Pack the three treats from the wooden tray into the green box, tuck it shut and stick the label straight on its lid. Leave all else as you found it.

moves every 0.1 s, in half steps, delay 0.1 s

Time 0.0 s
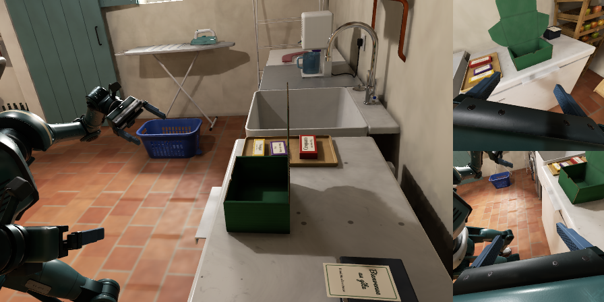C526 R422593369513555582599496487110e349581294 L437590485582537456444534425110e352613557

hold
R500494500 L500494500
R500480500e500482500 L500480500e502482499
R500464500e500464500 L500464500e500464500
R500456500e500456500 L500456500e500456500
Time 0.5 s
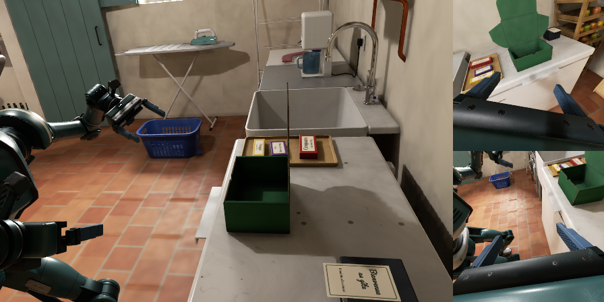C526 R422590369513555582599496487110e349580294 L437587485582537456444534425110e353612557

R500460500e500458500 L500458500e500458500
R500468500e498458501 L500466500e496462499
R500482500e498474501 L500482500e496478499
R500494500
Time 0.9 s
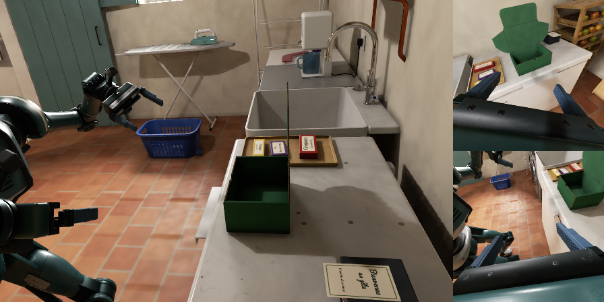C526 R422582369513555582599496487110e349570294 L437579485582537456444534425110e353602557

hold
hold
hold
hold
B501501499
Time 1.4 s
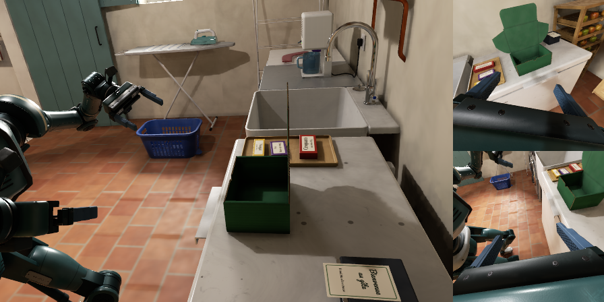C526 R422582369513555582599496487110e349570294 L437579485582537456444534425110e353602556

B504505495
B507509491
B511513487
B514517482
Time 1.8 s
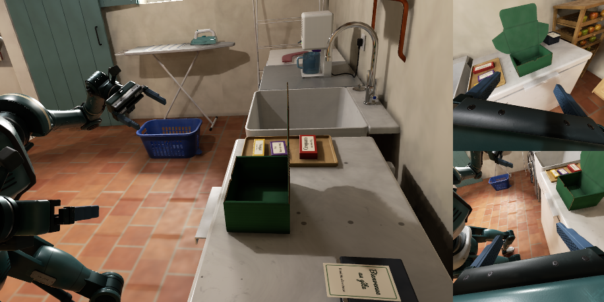C526 R423581370515555582599496485110e348570296 L440579486581537455443534426110e356602558

B517521478
B520524475
B523527472
B526529470
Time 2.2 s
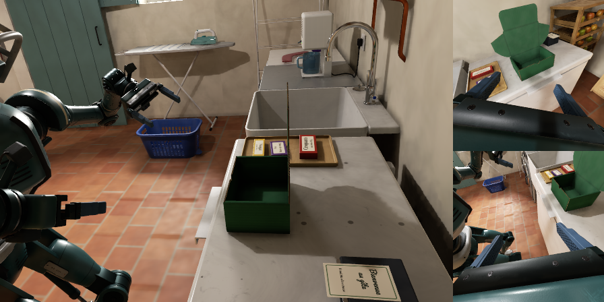C526 R427581374522555581597496477110e346570307 L453579489577537448437534431110e376602568

B527531467
B529534464
B530535463
B531536463
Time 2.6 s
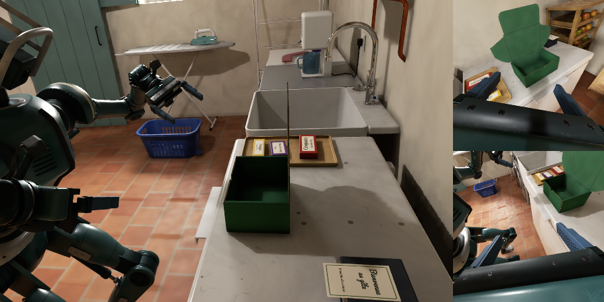C526 R431581379529555578595496468110e345570317 L468579490572537441431534437110e396602575

B532536462
B532536461
B531536462
B531536463
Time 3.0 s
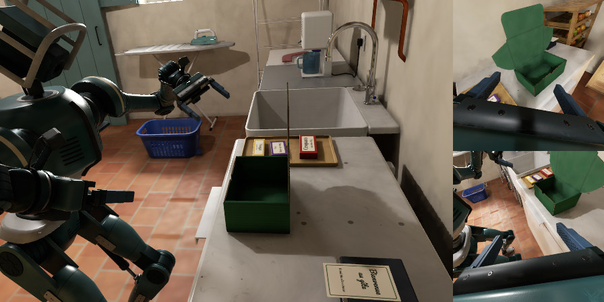C526 R438582384538555574590496457110e344570333 L487579490564537433424534445110e425602583

B530534464
B528532466
B525530468
B523527471
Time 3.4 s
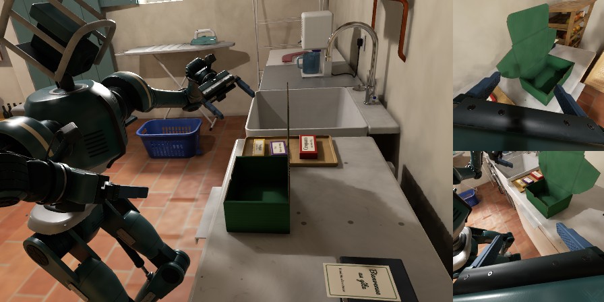C526 R445582388546555570585496447110e346570348 L505579488557537427418534454110e454602587

B521524475
B518521478
B515518481
B512514485
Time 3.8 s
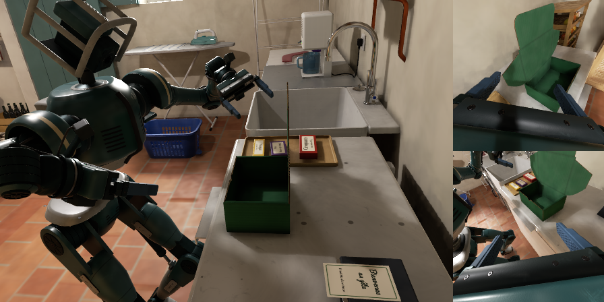C526 R449582390551555566581496441110e348570358 L517579486551537423415534460110e475602588

B508510490
B504506494
hold
hold
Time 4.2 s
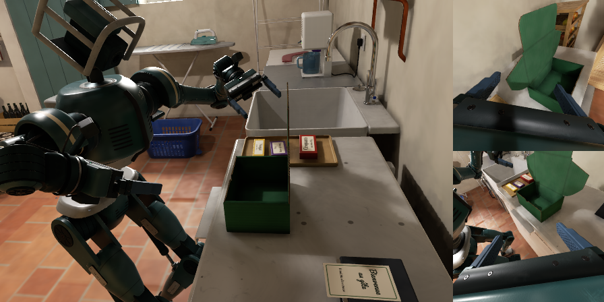C526 R451581391553555565579496439110e349570363 L521579485549537421414534463110e484602588

hold
hold
hold
R515504501499510503460 L512510511503504503468
R532510502499520504460 L527524523506508506500
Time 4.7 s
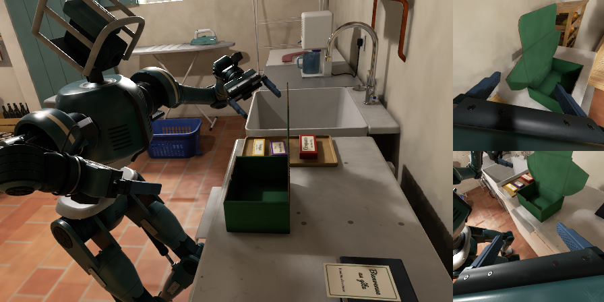C526 R451582391553555564578496438110e350570362 L521579485548538421414534463110e483601589

R550514505498530507460 L542540537509512510500
R563520505497540509460 L551550546512514511500
R570520502497546511460 L557556553513516515500
R570520502497546511460 L560556554515518514500
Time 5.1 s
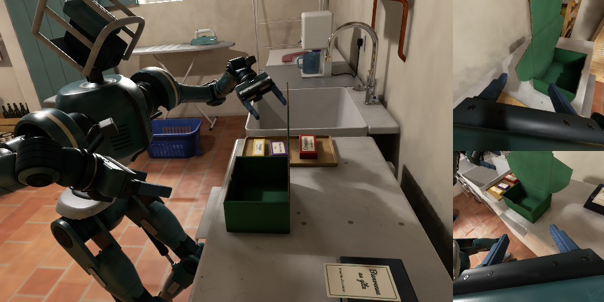C526 R461585391562559551564499423079e354573360 L529587492540546421409531472080e479600593

R571520504497546509460 L561556556515518514500
R568520503497548509500 L560556554515518514500
R568520501497548511500 L560558554515518514500
R564518502497544509500 L561558556515518514500
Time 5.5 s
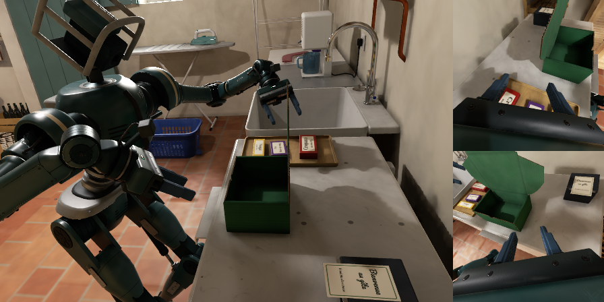C526 R476590392571566526533501406043e372583355 L543599504523558422403523488078e481601591

R551514502498536507500 L561556558517518513500
R534510499497524505500 L559556556517518513500
R516506499499512503500 L553558552518518515500
L545560546518518515500
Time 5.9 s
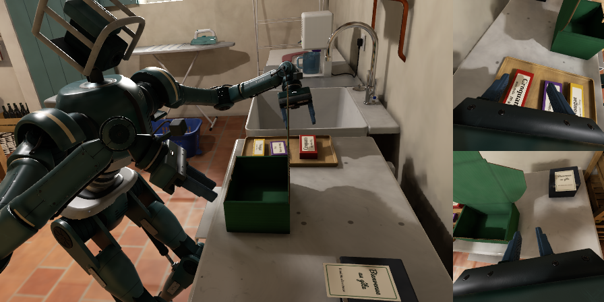C526 R488593392571571505507500400030e392588355 L558613517503570428401511507078e492602579

L526550527517516513500
L506534511514514510500
L499518504
L501506502
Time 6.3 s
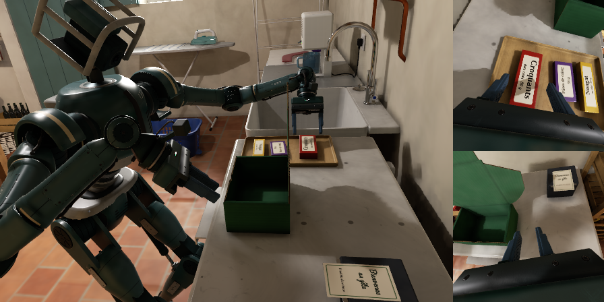C526 R488593392571571504506500400030e392588355 L562622522488576436402500519078e498600572

hold
hold
L499512485
L499522473
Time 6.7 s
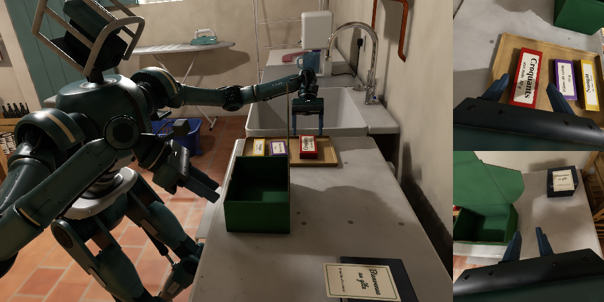C526 R488593392571571504506500400030e392588355 L562623522488576437402500519078e498600572

L499530471501498502500
L499532479
L498532488
L497530492
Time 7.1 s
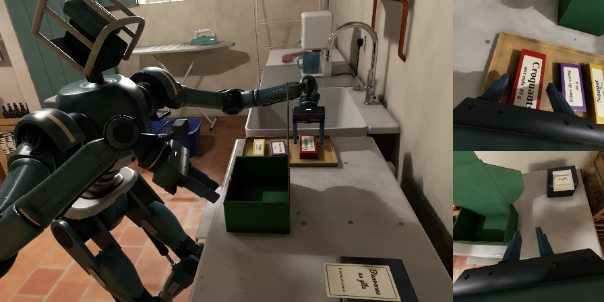C526 R488593392571571504506500400030e392588355 L562629517488576437402499518078e498603570

L501516496
L500506500
L500500500
L500500500500500500460
L500500500500500500460
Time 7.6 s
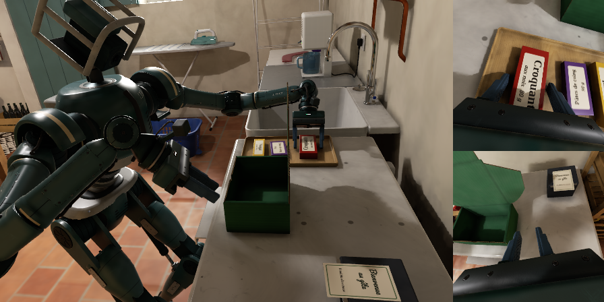C526 R488593392571571504506500400030e392588355 L562632516488576437402500518078e497604570

L500500500500500500460
L500500500500500500460
L500500500500500500460
L500500500500500500490
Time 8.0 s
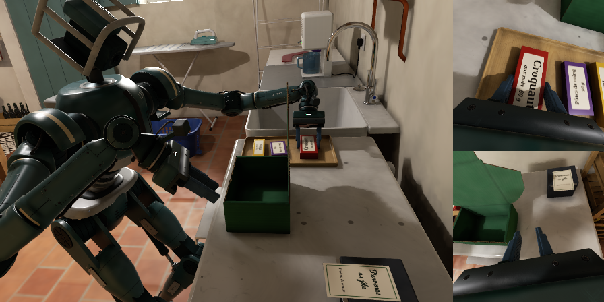C526 R488593392571571504506500400030e392588355 L562632516488576437402500518057e497604570

L500498500500500500490
L500482500500500500490
L500464500
L500458500
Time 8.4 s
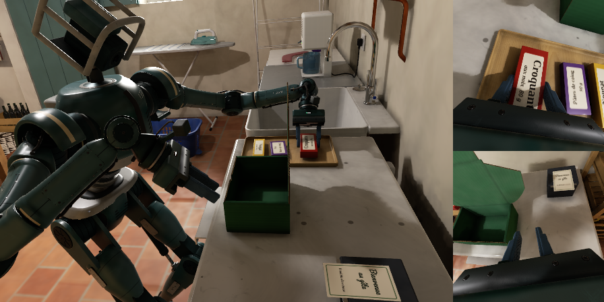C526 R488593392571571504506500400030e392588355 L562629516488576437402500518056e497603570

L500462500
L500476500
hold
hold
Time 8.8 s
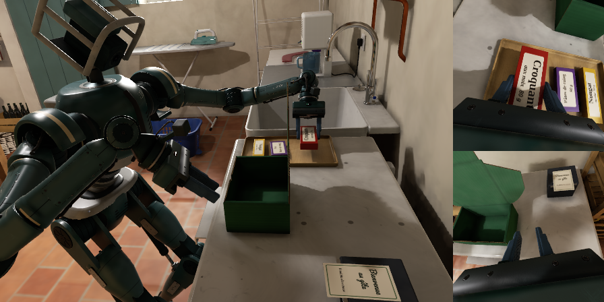C526 R488593392571571504506500400030e392588355 L562623516488576437402500518056e498601570

hold
L480492492
L460482482
L436472473e471516535
L418466464
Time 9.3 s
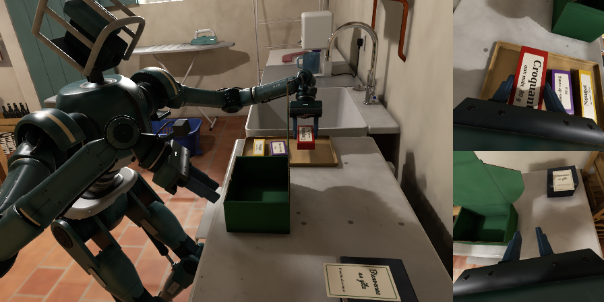C526 R488593392571571504506500400030e392588355 L558622514489577437402500518056e496602573

L410462458500500500500
L408458457
L412460449
L417464441499500503500
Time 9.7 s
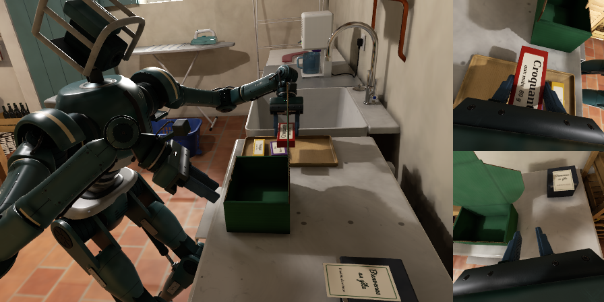C526 R488593392571571504506500400030e392588355 L539614506489577437402501517056e490603581

L427470427499498503500
L438474415
L451480404
L465486400
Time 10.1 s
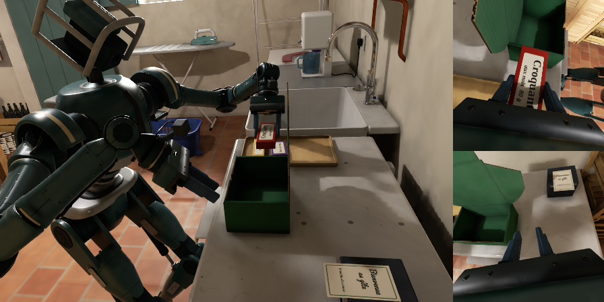C526 R488593392571571504506500400030e392588355 L522607490489577437401500516056e492604578

L476492396
L484494394
L486496393
L486496393e527504403
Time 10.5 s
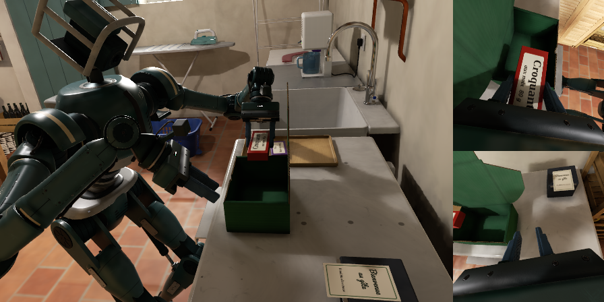C526 R488593392571571504506500400030e392588355 L516605468489577437401499517056e501606560

L488500392
L489508396499498498500
L491534415
L492562437
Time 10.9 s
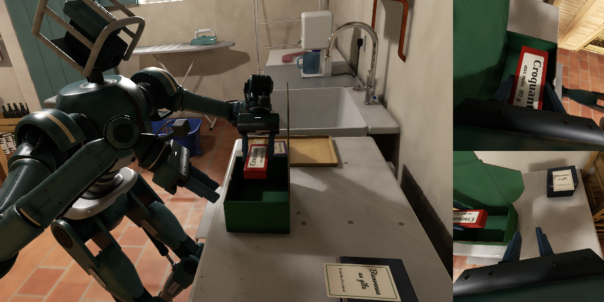C526 R488593392571571504506500400030e392588355 L513606444489577437401500516056e505606539

L497582465
L500590487
L499578498
L500558500
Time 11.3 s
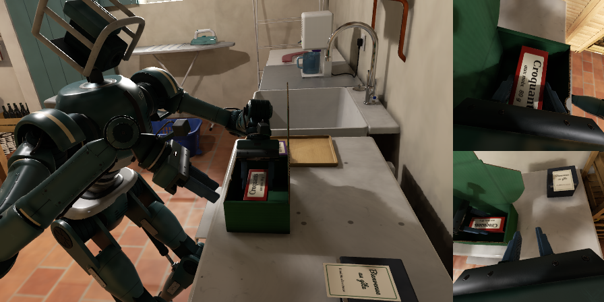C526 R488593392571571504506500400030e392588355 L511622435490577437401500516056e502613535

L501542502
L501534502500500500518
L500518500500500500500
hold
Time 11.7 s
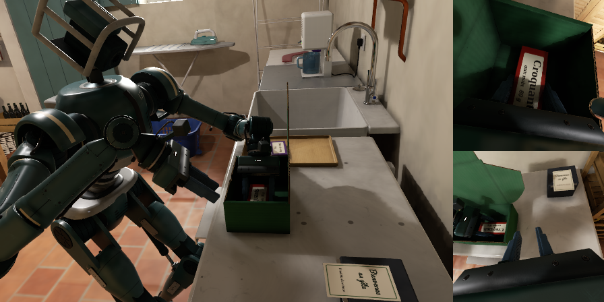C526 R488593392571571504506500400030e392588355 L511632435490576436401500516061e499618538

hold
hold
hold
L501478502
L501452504
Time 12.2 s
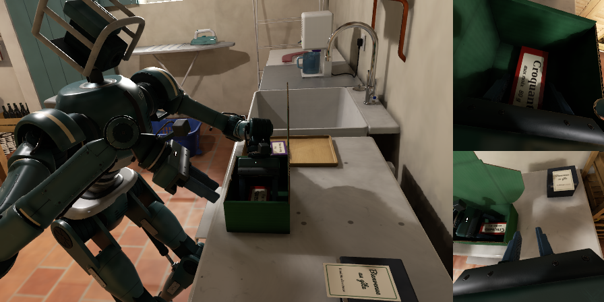C526 R488593392571571504506500400030e392588355 L511633435490577437401500516074e499618538

L502424506
L501406510e520462485
L504404524
L506416544500500500496
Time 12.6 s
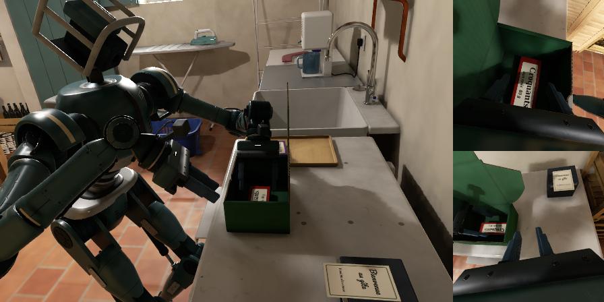C526 R488593392571571504506500400030e392588355 L512617436490577436401500516074e503611536

L511446572500498500500
L512476595
L514492605501498502500
L514494607501496502500
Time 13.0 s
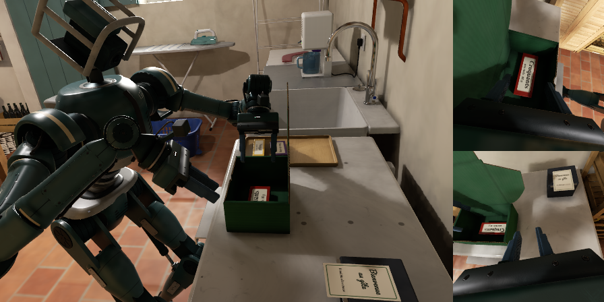C526 R488593392571571504506500400030e392588355 L514605451491577436401500515070e504606546

L516500606
L520508605500498500500
L526514603500496500500e455502587
L530520602e451498582
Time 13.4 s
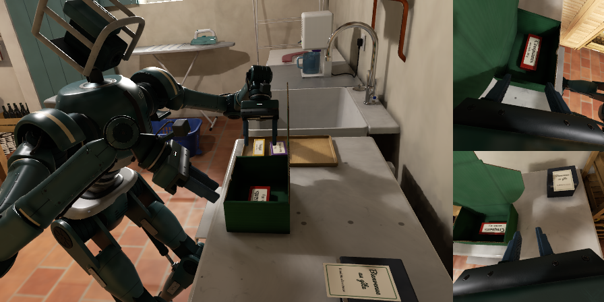C526 R488593392571571504506500400030e392588355 L518605475492576436401500512070e498605567

L533528599501498502500
L536532596501496502500
L539538592500494500500
L540542590
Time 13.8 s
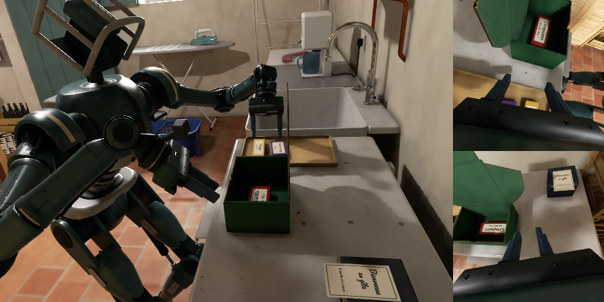C526 R488593392571571504506500400030e392588355 L525610496493576436400500510070e487603584

L540542588502496499500
L538540584502496499500
L530532566500496500500
L521524544
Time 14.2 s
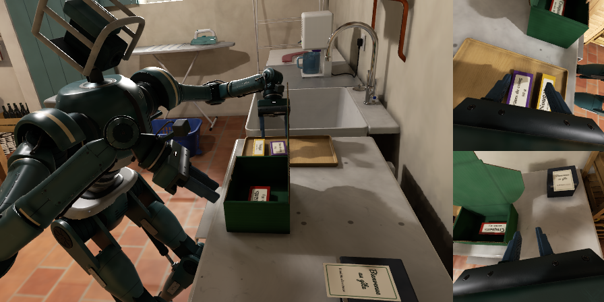C526 R488593392571571504506500400030e392588355 L534619515496577436400500507070e479599594

L511512522
hold
L500500500
hold
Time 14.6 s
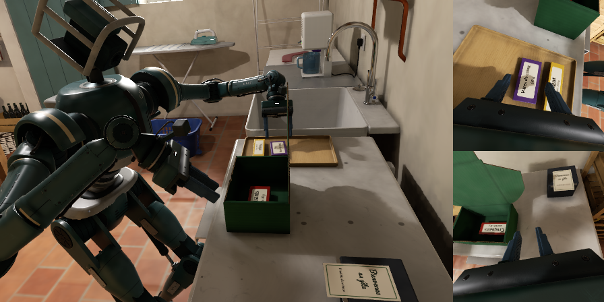C526 R488593392571571504506500400030e392588355 L537622522496576436400500506070e477598596

L499502498
L499514492
L501526483
L500532481
L501532483
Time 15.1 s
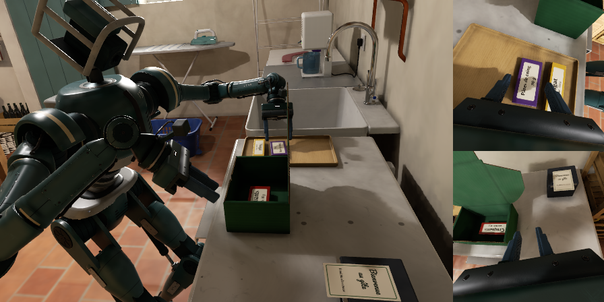C526 R488593392571571504506500400030e392588355 L537625520496576436400500505070e477600595

L500530487
L499524490
L498516494
hold
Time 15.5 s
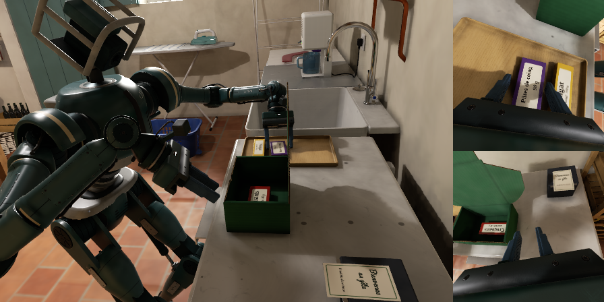C526 R488593392571571504506500400030e392588355 L537631517496576436400500506070e477603593

hold
L500498500500500500460
L500498500500502500460
L500500500500502500460
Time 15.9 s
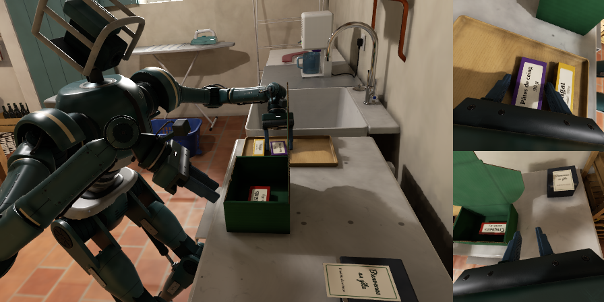C526 R488593392571571504506500400030e392588355 L537632516496576436400500506068e477603593

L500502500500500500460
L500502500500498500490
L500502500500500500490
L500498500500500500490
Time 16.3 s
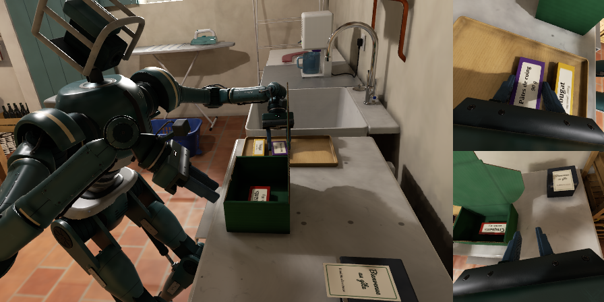C526 R488593392571571504506500400030e392588355 L537632516496576436400500506054e477603593

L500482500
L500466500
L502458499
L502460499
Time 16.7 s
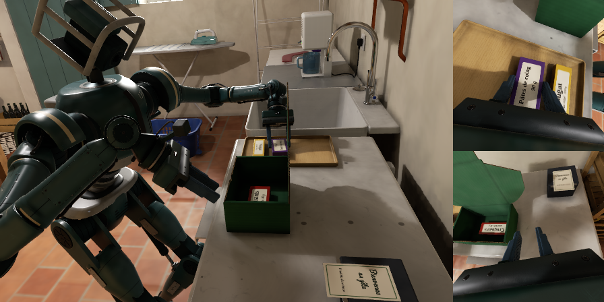C526 R488593392571571504506500400030e392588355 L537628516496577436400500506054e478602593

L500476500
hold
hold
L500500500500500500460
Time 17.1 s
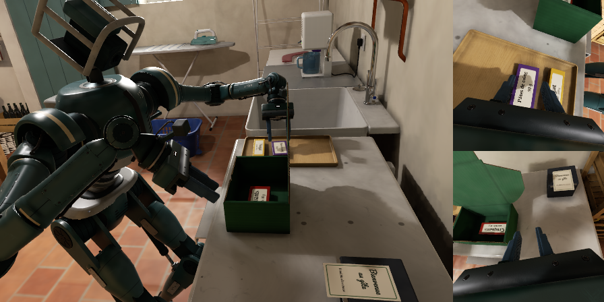C526 R488593392571571504506500400030e392588355 L537623516496576436400500506048e479600593

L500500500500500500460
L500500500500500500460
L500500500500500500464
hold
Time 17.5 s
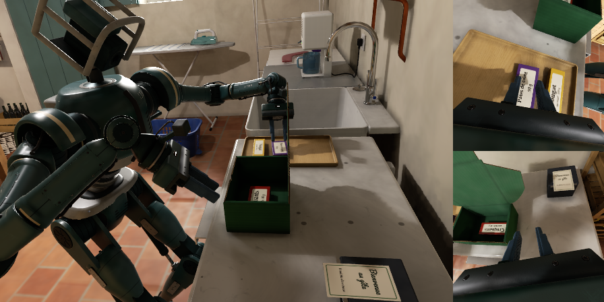C526 R488593392571571504506500400030e392588355 L537623516496576436400500506026e479600593

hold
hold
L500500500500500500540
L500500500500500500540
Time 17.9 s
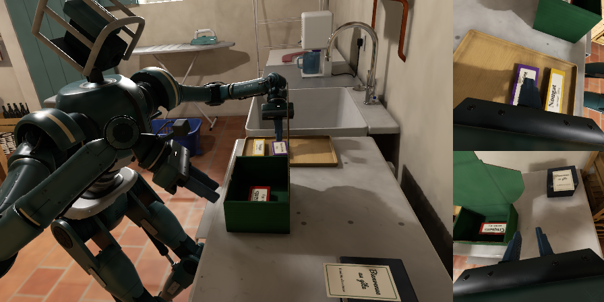C526 R488593392571571504506500400030e392588355 L537623516496576436400500506000e479600593

L500500500500500500540
L500500500500500500540
L500500500500500500540
L500500500500500500540
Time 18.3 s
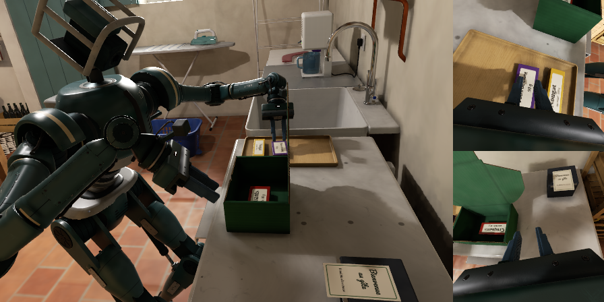C526 R488593392571571504506500400030e392588355 L537623516496576436400500506028e479600593

L500500500500500500534
hold
hold
hold
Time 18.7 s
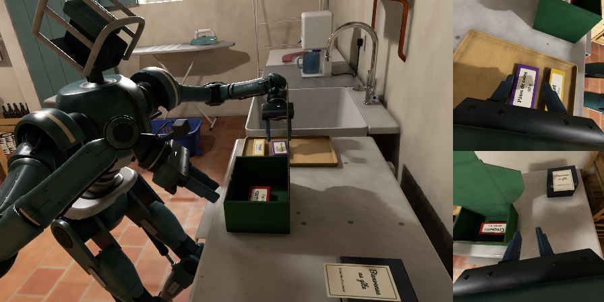C526 R488593392571571504506500400030e392588355 L537623516496576436400500506064e479600593

hold
hold
L503512503
L504526505
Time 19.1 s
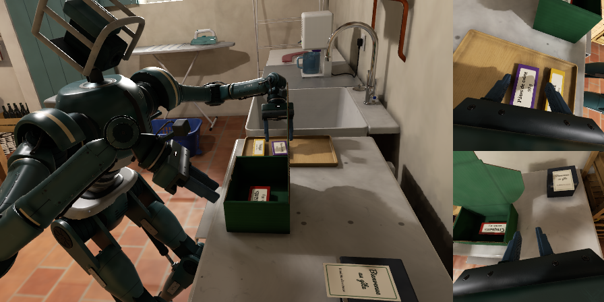C526 R488593392571571504506500400030e392588355 L537623516496576436400500506071e479600593

L503532503500500500503
L501530497
L500526494
L500522494
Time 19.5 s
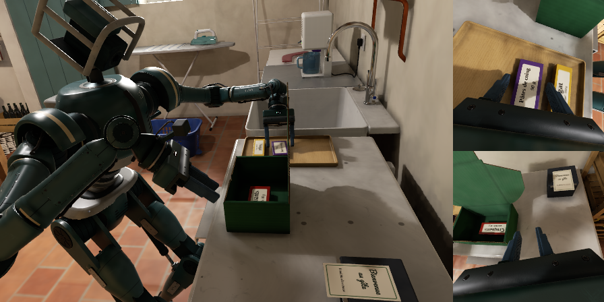C526 R488593392571571504506500400030e392588355 L537630517496576436400500506074e478602593

L501514497
hold
hold
L500498500500500500460
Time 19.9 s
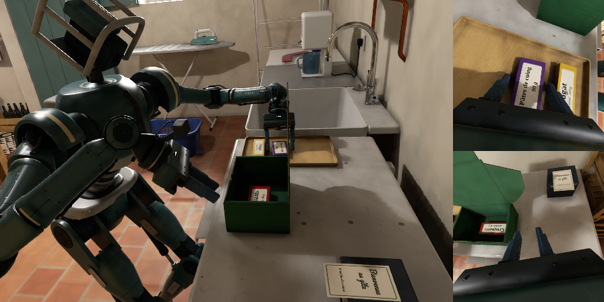C526 R488593392571571504506500400030e392588355 L538632516496576436400500506074e478604592

L500498500500500500460
L500500500500500500460
L500500500500500500460
L500500500500500500490
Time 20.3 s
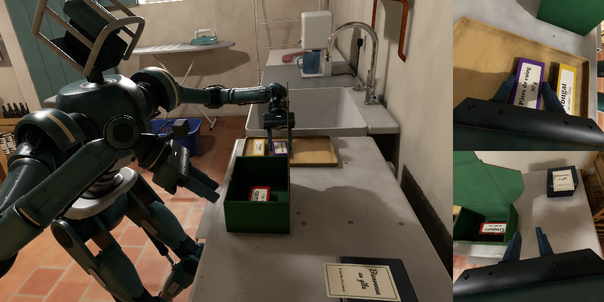C526 R488593392571571504506500400030e392588355 L538632516496576436400500506055e478603592

L500500500500500500490
L500498500500500500490
L500482500
L500464500
L500458500
